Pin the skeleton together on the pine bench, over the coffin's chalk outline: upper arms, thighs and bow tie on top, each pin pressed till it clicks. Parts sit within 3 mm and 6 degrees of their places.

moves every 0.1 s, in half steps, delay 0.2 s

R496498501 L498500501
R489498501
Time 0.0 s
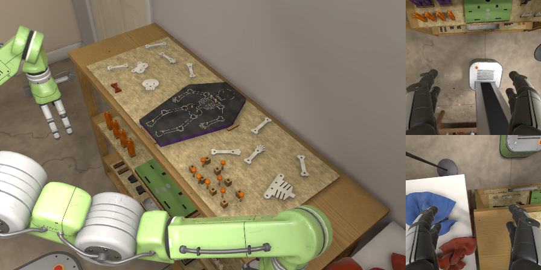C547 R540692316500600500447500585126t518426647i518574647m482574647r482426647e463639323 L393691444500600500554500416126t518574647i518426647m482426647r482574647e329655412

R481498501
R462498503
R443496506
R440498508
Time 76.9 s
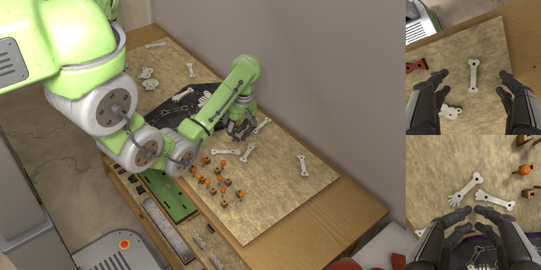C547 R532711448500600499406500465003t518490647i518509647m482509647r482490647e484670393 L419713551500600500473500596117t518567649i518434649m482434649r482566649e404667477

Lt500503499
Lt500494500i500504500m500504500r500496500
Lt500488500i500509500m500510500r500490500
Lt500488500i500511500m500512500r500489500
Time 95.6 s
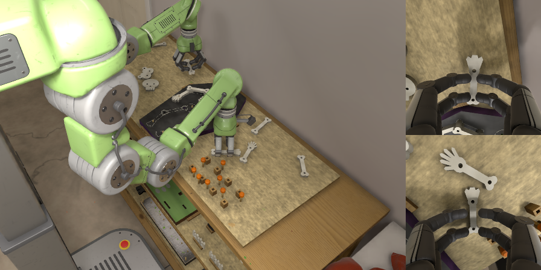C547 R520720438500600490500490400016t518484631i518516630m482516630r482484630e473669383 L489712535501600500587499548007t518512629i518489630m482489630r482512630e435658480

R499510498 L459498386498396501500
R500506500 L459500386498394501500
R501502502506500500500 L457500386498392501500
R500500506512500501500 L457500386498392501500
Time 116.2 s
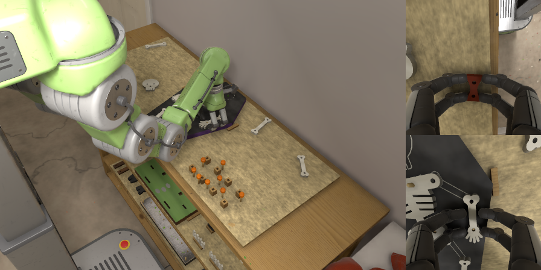C547 R512717468500600500546500411020t518482630i518518630m482520630r482480630e477666401 L423722518500600500413500451021t519520629i518483630m482483630r482517630e399673446

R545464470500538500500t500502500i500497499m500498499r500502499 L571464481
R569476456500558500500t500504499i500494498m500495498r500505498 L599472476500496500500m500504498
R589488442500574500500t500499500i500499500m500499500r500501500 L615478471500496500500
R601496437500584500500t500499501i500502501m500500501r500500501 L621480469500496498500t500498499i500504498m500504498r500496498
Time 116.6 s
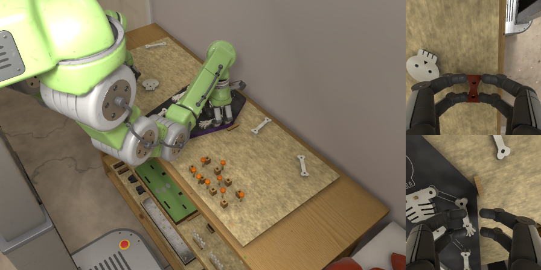C547 R522710462500600500516500401015t518484630i518515629m482517629r482483629e480665399 L439715515499600500414499449021t519520630i518483630m482484630r482516630e402671449

R604502431500588500500 L621482469499496498500i500505498m500505498r500495498
R604504433498588500500 L621482469499494498500t500497498i500506497r500494497
R602506431498590500500 L621484469500494498500
R604506433499590498500 L621486469500496498500
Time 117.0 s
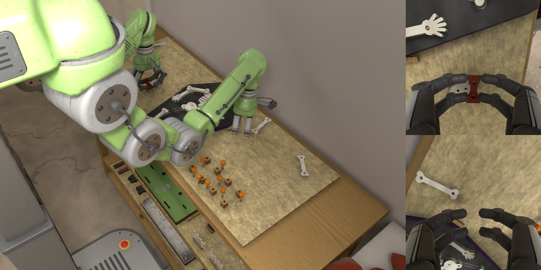C547 R541710450499600500462500408019t518482631i518517630m482517630r482483630e489664395 L461712509499600500415499447020t519520630i518483630m482484630r482516630e411670455

R604510433500588498500 L621490471499496498500r500495498
R604510433500588498500 L623492471499494498500
R601510435500588498500 L621496471
R596512438499584498500 L619496470500496498500
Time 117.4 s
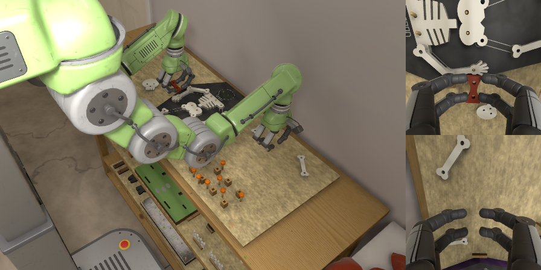C547 R566713435499600500410499456019t518482631i518517630m482517630r482483630e501660392 L490710503499600500418499443020t519520630i518483630m482484630r482516630e426667461

R577516447499570498500 L608498474501496496500
R555520460500552498500 L594500478501496496500
R530522479500530498500 L564506485
R510520492500512498500 L533508492499498498500
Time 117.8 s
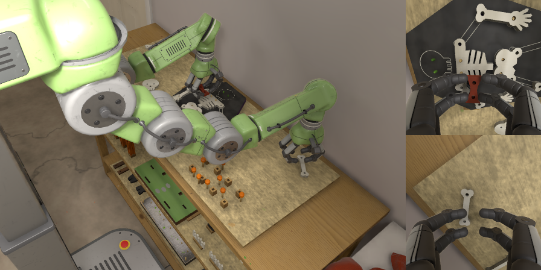C547 R581716425499600500400499498019t518482631i518517630m482517630r482483630e512653390 L510710498499600500419499442020t519520630i518483630m482484630r482516630e442661463

R498512500 L509510498
L500504502t500498499i500503498m500502499r500498499
R496500501 L495502503500500498500
hold
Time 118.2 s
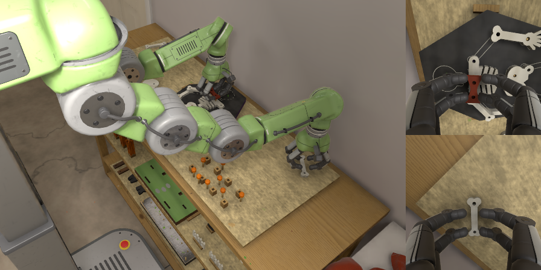C547 R582720424500600500400500503019t518482631i518517630m482517630r482483630e513652389 L514712497499600499419499441021t519520630i518483630m482484630r482516630e446659464

Lm500503499r500497499
hold
L498498500
hold
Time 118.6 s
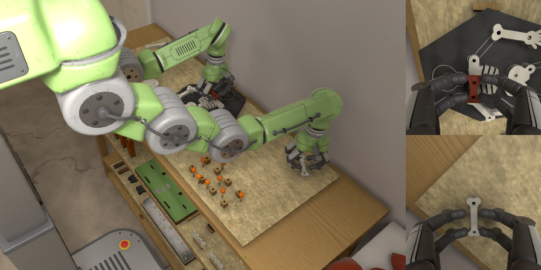C547 R583720424500600500400500503019t518482631i518517630m482517630r482483630e513652390 L514712497500600500419500441021t519520630i518483629m482484630r482516630e445659464

R494496499
L496498501
hold
R496496501
hold
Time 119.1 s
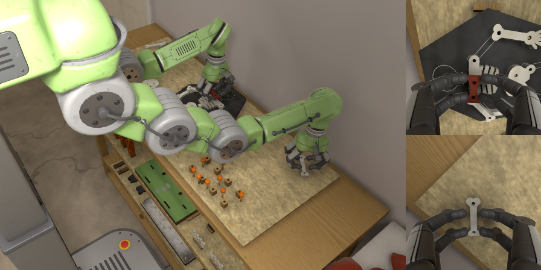C547 R582720424500600500400500503019t518482631i518517630m482517630r482483630e513652389 L514712497500600500419500441021t519520630i518483629m482484630r482516630e445659464

hold
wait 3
R498502500500502500500 L498498500497498497500
R498508500 L498498500493498496500
R499514498 L499500498487496493500
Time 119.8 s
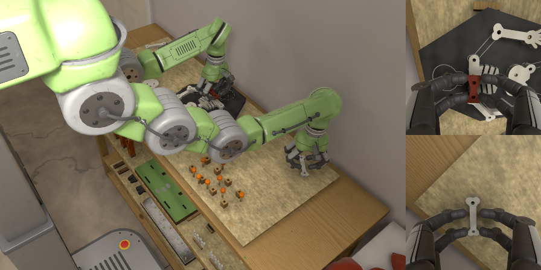C547 R582720425500600500400500503019t518482631i518517630m482517630r482483630e513652390 L514712497500600500419500441021t519520630i518483629m482484630r482516630e445659464

R497516497t500503500i500497500m500497500r500503500 L499502496484496492500
R496512499t500505500i500495500m500495500r500505500 L499506498485496492500
R496506499t500505500m500495500r500505500 L499510498489498493500
Rt500504500i500495500m500495500r500505500 L498514500
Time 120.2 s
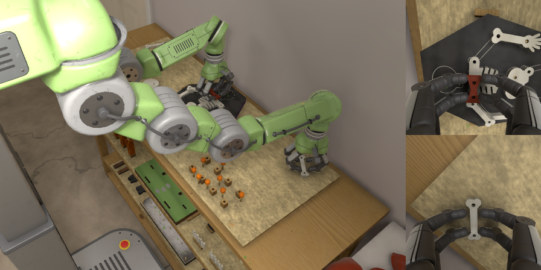C547 R582723424500600500400500504016t518484631i518516630m482516631r482484630e513652390 L515713496505599490421498439021t519520630i518483629m482484630r482516630e444660466

Rt500501500i500498500m500498500r500505500 L498514500
R496500499t500500498i500497498m500497498r500503498 L498510500
Rt500502497i500494496m500494496r500505496 L496506499i500502499m500502499r500498499
Rt500504497i500492495m500492495r500507495 Lt500499500i500501500m500501500r500499500
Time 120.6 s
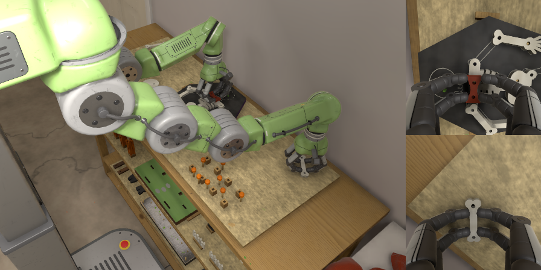C547 R582723424500600500400500504009t518487631i518513631m482513631r482488631e513652390 L515716496507599487421497438021t519520630i518483629m482484630r482516630e443660466

Ri500493497 Lt500501500i500499500m500499500r500501500
Rm500493497r500507497 Lt500502500m500499500
Lt500503500i500498500m500498500r500502500
Ri500494497 L498498500t500503500i500497500m500497500r500503500
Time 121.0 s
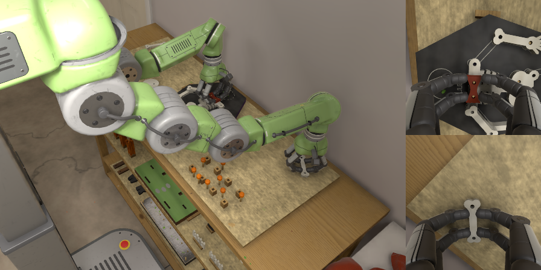C547 R582724424500600500400500504008t518487629i518511629m482512629r482488630e513652390 L515716496507599487421498438021t519520630i518483629m482483630r482517630e443661466

Lr500504500
hold
Lr500501500
R496496499 Lm500499500r500501500
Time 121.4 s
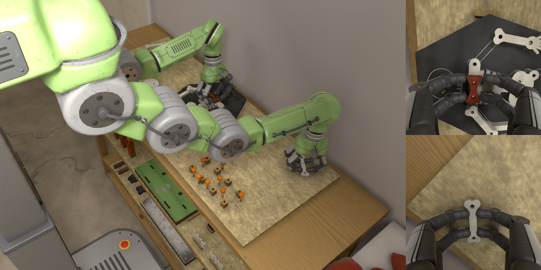C547 R582724424500600500400500504008t518487630i518511630m482512630r482488630e513652390 L515716496507599487421497438027t519523630i518480629m482481630r482520630e443661466

R496488499 L498488500t500499500i500499500m500498500
R493480504 L496478501t500499501i500499501r500501501
R477470519 L484464504502504500500i500499501r500501501
R456466534 L468460513502508500500t500502501i500496501m500497501r500503501
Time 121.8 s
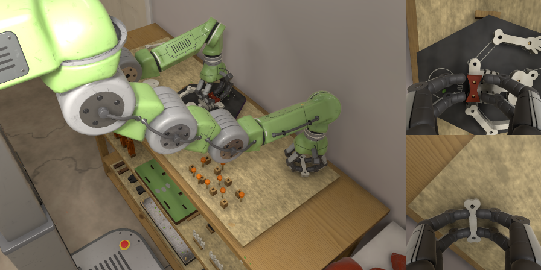C547 R582722425500600500400500504008t518487630i518511630m482512630r482488630e513652390 L515714496507599487421498438028t519523630i518479630m482479630r482521630e443660466

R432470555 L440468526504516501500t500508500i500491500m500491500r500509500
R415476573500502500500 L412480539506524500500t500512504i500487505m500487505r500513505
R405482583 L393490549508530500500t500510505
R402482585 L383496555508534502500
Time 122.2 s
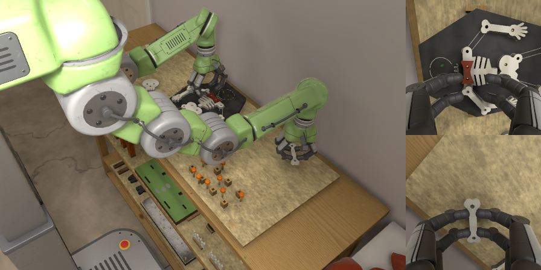C547 R570716435500600500400500504008t518487630i518511630m482512630r482488630e505657393 L504708501506599490415500447043t519530632i518471632m482471632r482529632e437662466

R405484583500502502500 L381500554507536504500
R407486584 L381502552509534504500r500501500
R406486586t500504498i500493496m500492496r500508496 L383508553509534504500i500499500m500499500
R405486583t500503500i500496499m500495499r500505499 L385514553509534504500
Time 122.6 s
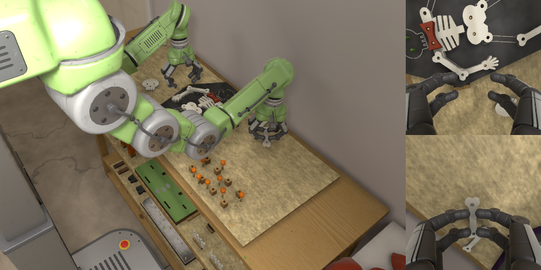C547 R548713456500600500400500506000t518491628i518506627m482507627r482493628e495660400 L477708514504600495404502472054t519535636i518465635m482465635r482535635e423666465

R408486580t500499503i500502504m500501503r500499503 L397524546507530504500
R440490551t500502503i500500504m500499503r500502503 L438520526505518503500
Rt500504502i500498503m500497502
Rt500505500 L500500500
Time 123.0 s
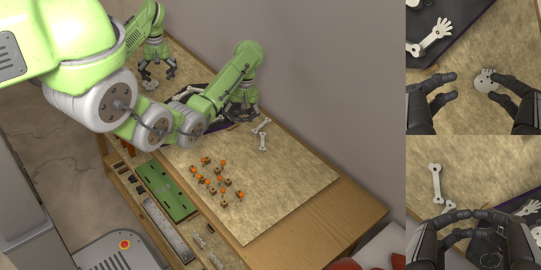C547 R533711469500600500400500506000t518491630i518507630m482507630r482493630e488659407 L460711522502600498401502488055t519536636i518465635m482465635r482535635e414668463

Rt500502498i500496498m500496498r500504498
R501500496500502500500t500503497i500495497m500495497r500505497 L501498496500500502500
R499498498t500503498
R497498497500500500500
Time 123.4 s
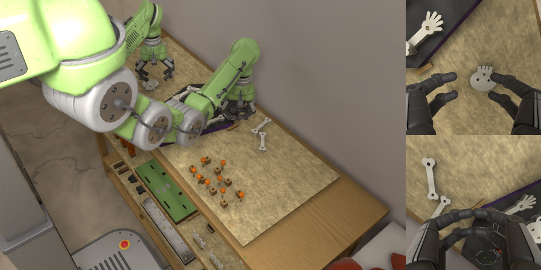C547 R533711469500600500400500507000t518493631i518506631m482506631r482494631e488659407 L461712522501600499401500489055t519536636i518465635m482465635r482535635e415668463

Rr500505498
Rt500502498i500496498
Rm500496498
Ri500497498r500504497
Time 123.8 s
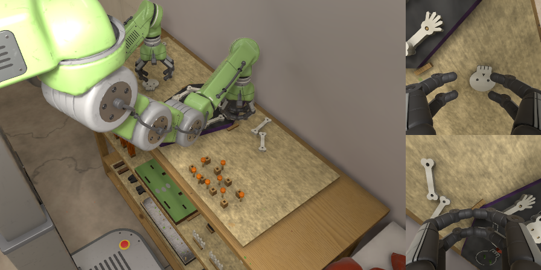C547 R533711469500600500400500506000t518493631i518506631m482506631r482494631e488659407 L460712522501600498401500489055t519536636i518465635m482465635r482535635e415668463

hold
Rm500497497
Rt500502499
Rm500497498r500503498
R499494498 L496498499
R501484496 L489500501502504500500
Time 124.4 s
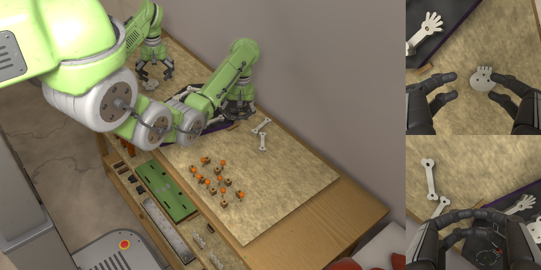C547 R533711469500600500400500506000t518493631i518506631m482506630r482494631e488659407 L460712522501600498401500489055t519536636i518465635m482465635r482535635e415668463

R512480486t500500499i500499499m500499499r500501499 L480508505502506500500
R528482472500502500500t500494500i500506500m500505500r500495500 L473518510502508500500
R547498452500506500500t500489501i500512500m500511500r500489500 L475522510502508500500
R569516433500508500500t500490500i500512500m500512500r500488500 L482522506
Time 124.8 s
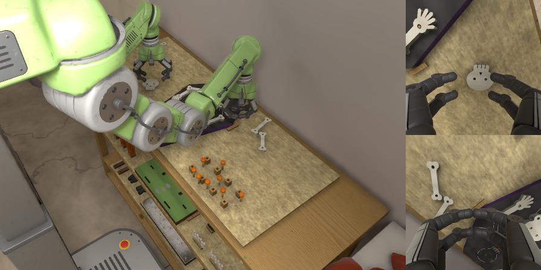C547 R537708466500600500400500507003t518489631i518508630m482509630r482491630e490659406 L456714524500600499400500493055t519536636i518465635m482465635r482535635e413669462

R576532427500506500500m500508500 L491516502502502500500
R571538433500506500500r500496500 L497508497
R549536453m500501500r500499500 L499502498
R526530471
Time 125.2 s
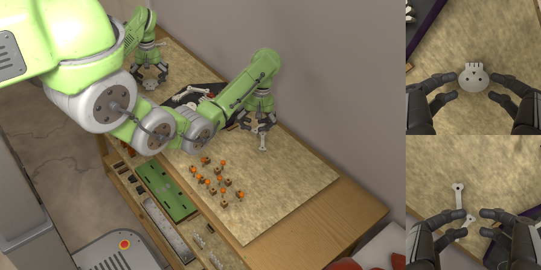C547 R551715452499600500401499512021t518481631i518518630m482519630r482481631e495660400 L455717524500600500400500495055t519536636i518465635m482465635r482535635e412670462

R509520488500502498500t500501500
R501508496i500499500m500499500r500501500
R499502498t500501500
R499500498
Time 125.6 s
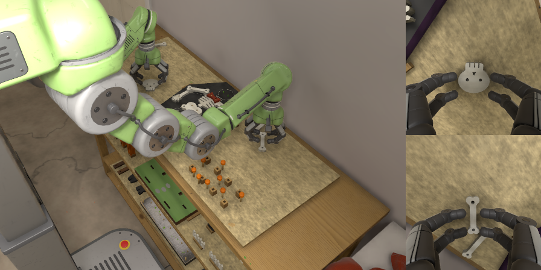C547 R554718450500600500401500513020t518482631i518518630m482518630r482482630e497660398 L454718524500600500400500495055t519536636i518465635m482465635r482535635e412670462

hold
hold
hold
hold
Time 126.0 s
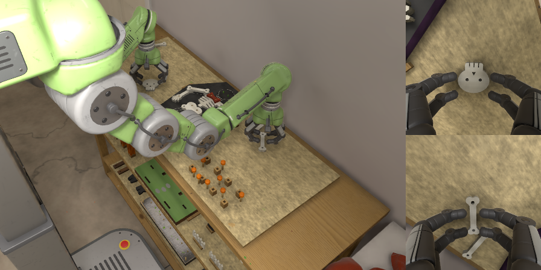C547 R554718450500600500401500513019t518482631i518518630m482518630r482482630e497660398 L454718524500600500400500495055t519536636i518465635m482465635r482535635e412670462

hold
R500498498
L501498496
hold
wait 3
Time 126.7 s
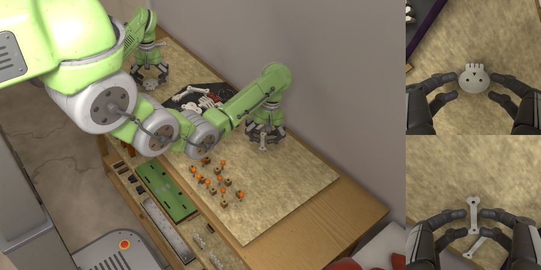C547 R554718450500600500401500513019t518482631i518518630m482518630r482482630e497660398 L455718524500600500400500495055t519536636i518465635m482465635r482535635e412670462

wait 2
R499504498 L498502500
R499510498 L496508501
R497514497 L496514501
R496516499t500502500i500498500m500497500r500503500 L498516501
R499514498t500504500i500495500m500495500r500505500 L498512500
R499508498t500504500r500505500 L499508498t500498497i500503496m500503496r500497496
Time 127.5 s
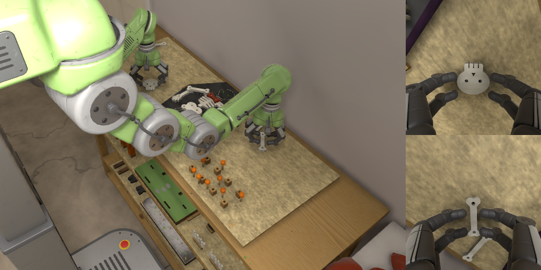C547 R554721450500600500401500513019t518482631i518518630m482518630r482482630e496660398 L454720525500600500400500495055t519536636i518465635m482465635r482535635e412671462

Rt500504500i500495500m500495500r500505500 L499504498t500495495i500505495m500505495r500495495
Rt500503500i500495500m500495500r500505500 L499504498i500505496m500505496r500495496
Rt500503500i500495500m500500501r500501500 L499504498i500504499m500504499r500496499
Rt500500498i500498498m500498498r500503498 L499504498t500500501i500499500m500501500r500501500
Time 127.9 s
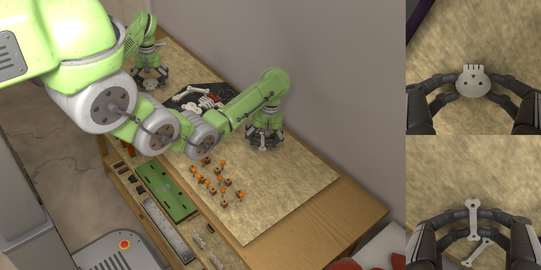C547 R554723450500600500401500513009t518487631i518512631m482512631r482488631e496661398 L454722525500600500400500495047t519531631i518468631m482469631r482532631e411671461

Rt500502497i500495496m500494496r500506496 Lt500500503i500503499m500504499r500497499
Lt500497502i500507498m500508497r500493498
Ri500497499m500495498r500505498 Lt500495500i500509497m500510496r500491497
Rt500502499i500496498m500494497r500506497 Lm500509497
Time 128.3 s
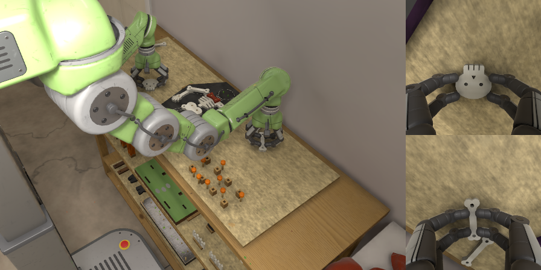C547 R554722450500600500401500513007t518488629i518511630m482512630r482488630e496660398 L454722525500600500400500495048t519533633i518469631m482469631r482532631e411671461

Ri500495498
Rt500503499i500494497m500493496r500507496
Rm500492496r500508496
hold
R498498500 L499500498
R498490500 L499496498
R495480503 L499490498
R479464517502498500500 L499484498
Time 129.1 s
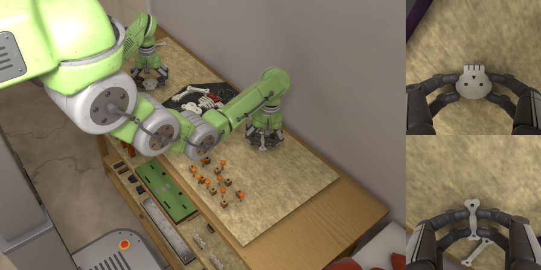C547 R553721450500600500401500513007t518488630i518511630m482511630r482488630e496660398 L454722525500600500400500495048t519532634i518469631m482469631r482532631e412671461

R459454533500496500500 L499482498
R434456556500496500500
R418466572500496500500 Lt499494498i500508498
R407476584500494500500
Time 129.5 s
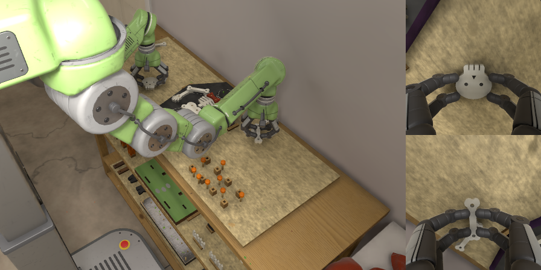C547 R546714457500600500401500511007t518488630i518511630m482511630r482488630e493660401 L454719524500600500400500495048t519532634i518469631m482469631r482532631e412671461

R407484584500494500500
R412494577
R426502564501496502500
R450508541r500508495
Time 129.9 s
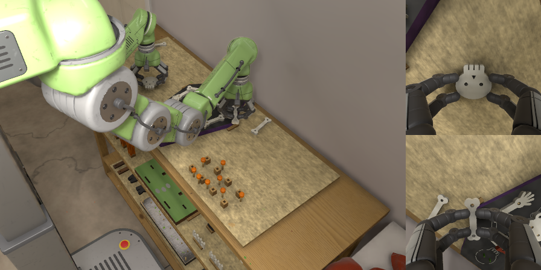C547 R527711474501600500400501508007t518488630i518511630m482511630r482488630e486658409 L454720525500600500400500495048t518533634i518469631m482469631r482532631e412671461

R472512520502498500500
R488510505
R498506500
hold
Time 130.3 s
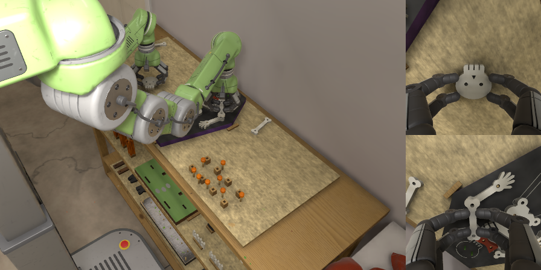C547 R520713481500600500400500506007t518488630i518511630m482511630r482488630e483657412 L454720525500600500400500495048t518533634i518469631m482469631r482532631e412671461

hold
hold
hold
hold
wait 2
